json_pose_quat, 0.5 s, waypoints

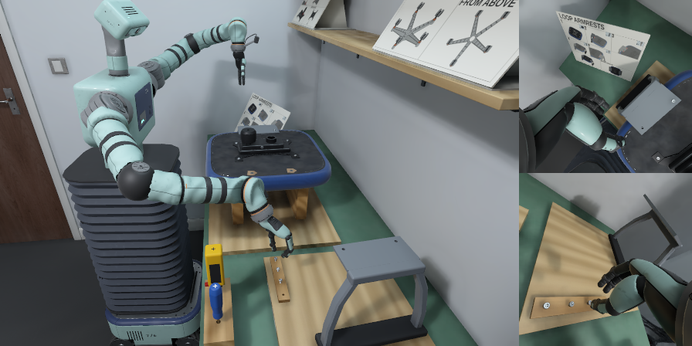R 551 -446 122, -1 -1 -100, 82 -57 0, 21, tips 12 23 105, 20 56 105, 5 56 106. L 440 268 453, 6 -68 -73, 7 -73 68, 52, tips 12 -7 104, 18 -72 105, 3 -71 105. Base. Camera 472 -1149 767, 3 88 -48, 100 -3 0
{"right": {"position": [0.551, -0.446, 0.122], "rotation": [0.001, 0.885, 0.466, -0.004], "gripper": 0.021, "thumb": [0.012, 0.023, 0.105], "index": [0.020, 0.056, 0.105], "middle": [0.005, 0.056, 0.106]}, "left": {"position": [0.440, 0.268, 0.453], "rotation": [0.364, 0.930, 0.041, 0.017], "gripper": 0.052, "thumb": [0.012, -0.007, 0.104], "index": [0.018, -0.072, 0.105], "middle": [0.003, -0.071, 0.105]}, "base": [0.000, 0.000, 0.000]}

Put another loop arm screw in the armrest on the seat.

{"right": {"position": [0.551, -0.480, 0.084], "rotation": [0.002, 0.888, 0.461, -0.002], "thumb": [0.013, 0.023, 0.105]}, "left": {"position": [0.440, 0.268, 0.452]}}
